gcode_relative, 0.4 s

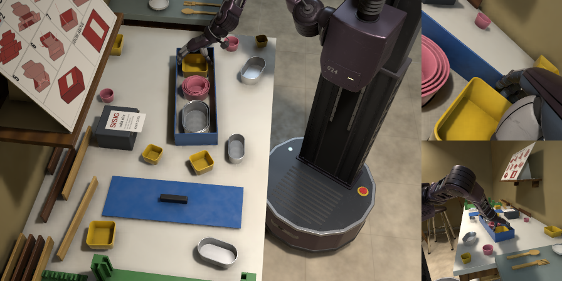R 233 -489 45, 13 0 -99, 64 -76 8, 81, tips 14 -19 99, 18 97 99, 4 93 103, -11 95 99, -24 93 83. Base. Camera 1166 309 1196, -48 -37 -79, -62 79 0

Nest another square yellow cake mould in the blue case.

G91 G1 X0.0 Y-0.5 Z17.0
M100 (thumb) -1.0 2.2 1.0
M100 (index) 0.0 -1.7 1.3
M100 (middle) 0.0 -0.8 1.1
